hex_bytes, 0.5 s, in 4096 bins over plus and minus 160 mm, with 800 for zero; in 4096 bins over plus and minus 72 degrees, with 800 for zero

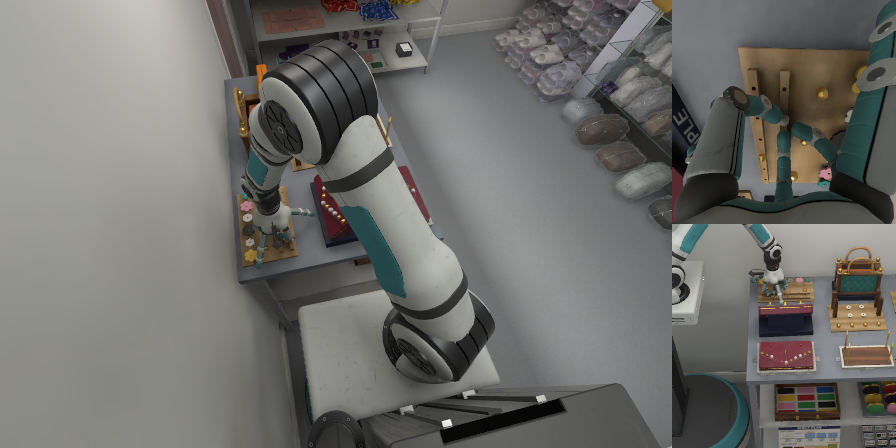R -174 800 426, 0 100 0, -77 0 64, 19, tips 0 -17 133, 113 -37 129, 10 14 132, -10 14 132, -113 -37 129. Base. Head -12 60. Camera 824, 0 87 50, 100 0 0

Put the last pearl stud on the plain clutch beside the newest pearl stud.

7FF802830800800800F0980084B8078008008007DA7CB8018287CC801800800800800800800800800
